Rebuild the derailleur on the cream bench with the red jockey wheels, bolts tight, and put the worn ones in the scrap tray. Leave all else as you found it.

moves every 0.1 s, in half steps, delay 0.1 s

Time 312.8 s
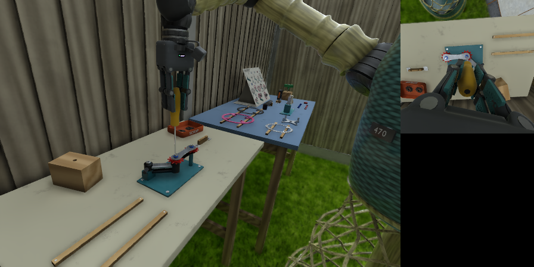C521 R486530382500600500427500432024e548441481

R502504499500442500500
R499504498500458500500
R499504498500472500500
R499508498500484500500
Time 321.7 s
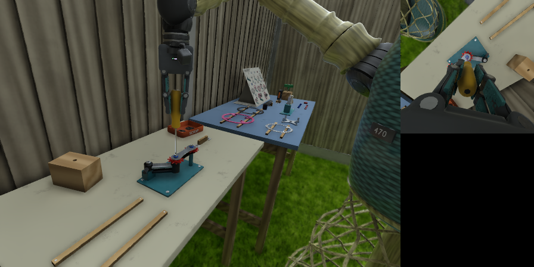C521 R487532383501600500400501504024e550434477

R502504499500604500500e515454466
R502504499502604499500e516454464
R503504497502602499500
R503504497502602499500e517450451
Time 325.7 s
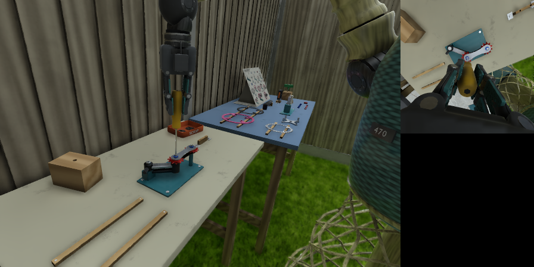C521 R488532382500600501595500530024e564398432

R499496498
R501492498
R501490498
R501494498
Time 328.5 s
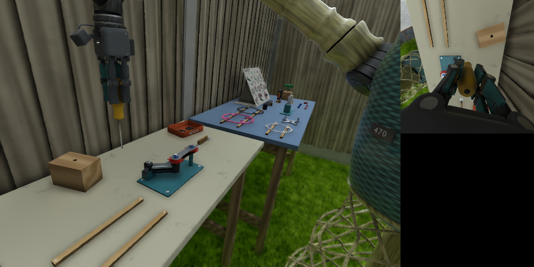C521 R448526377501600500432501573025e534436453

R415508488499470502500e456546457
R430510490499472502500e464540463
R443510492501474502500e471534467
R452510494501482502500e476530470
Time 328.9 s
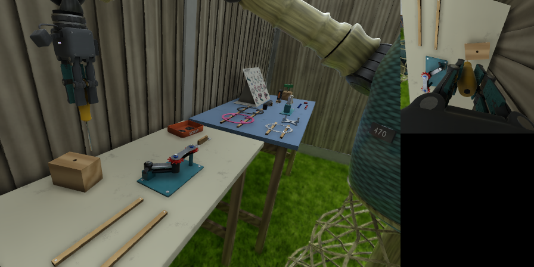C521 R429528374501600499417501555025e524447443

R460514493501490502500
R472516496501494502500
R484514496501494502500
R495508497
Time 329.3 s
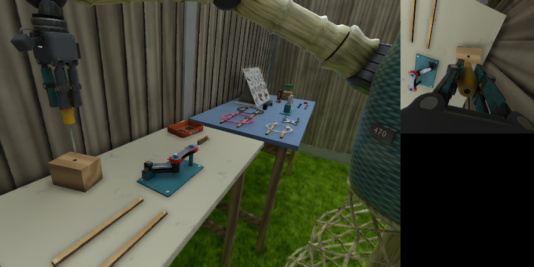C521 R420530373501600500411501546025e519453437

R500502500
hold
hold
R501508498
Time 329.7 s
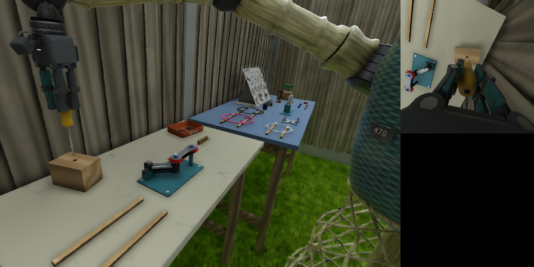C521 R419531373500600500411500545025e519454436

R501516498
R501520498
R500518500
R500518500
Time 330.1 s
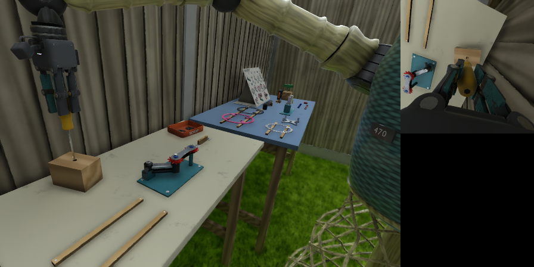C521 R419534372500600500411500545025e519455436

R502518499
hold
hold
hold
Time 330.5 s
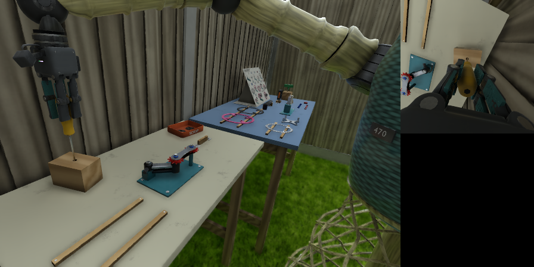C521 R419537372500600500411500545025e518456436

hold
R500524500
R500548500e493522504
R500556500e491526505
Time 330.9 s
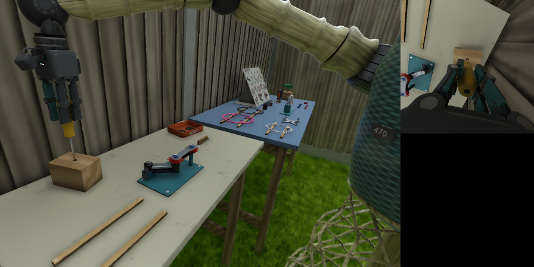C521 R419540373500600500411500545025e518456436

R500548500e492520502
R502538499
R501526498500500500525
hold
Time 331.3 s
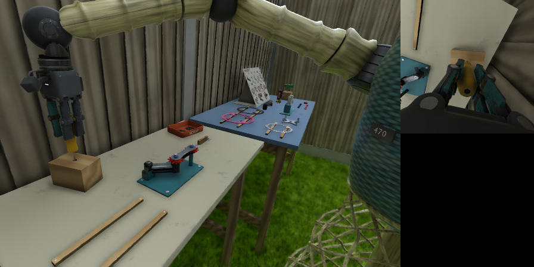C521 R419550373500600500411500545025e516462437

R500504500
hold
hold
hold
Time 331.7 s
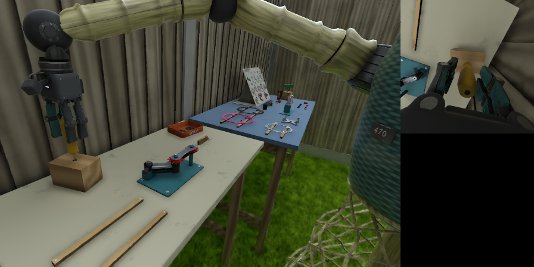C521 R419551373500600500411500545050e516462437

R500476500
R500448500
R501432498
R501432498e513472500
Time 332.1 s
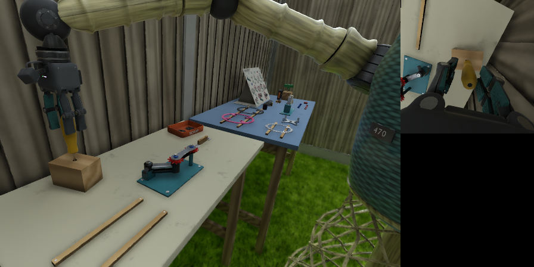C521 R419543373500600500411500545050e517459437

R500426500e513472500
R501420502e514468498
R502428499e511472495
R501444498
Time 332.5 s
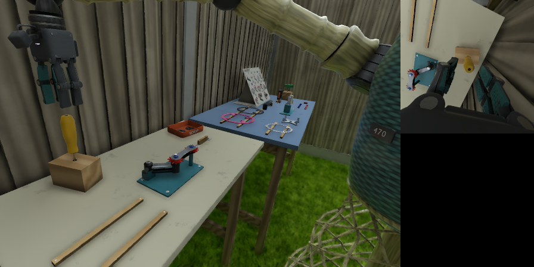C521 R419526373500600500411500545050e519453436

R499474498
hold
hold
hold
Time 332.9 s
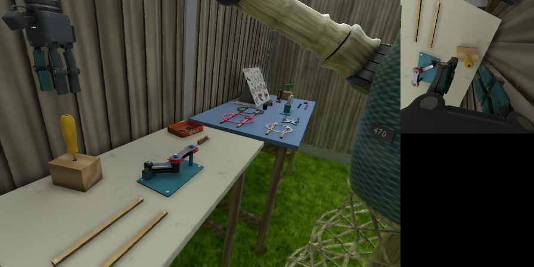C521 R419521373500600500411500545050e521450436

hold
hold
hold
hold
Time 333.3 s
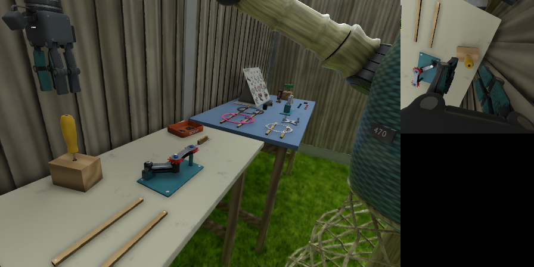C521 R419521372500600500411500545050e521450435

hold
hold
hold
hold
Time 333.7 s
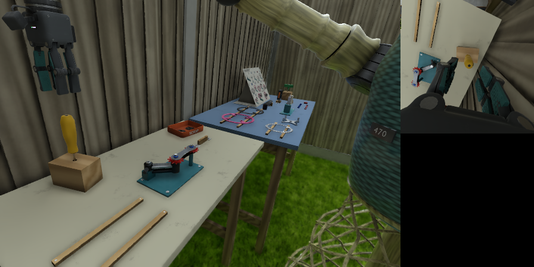C521 R419521372500600500411500545050e521450435

done
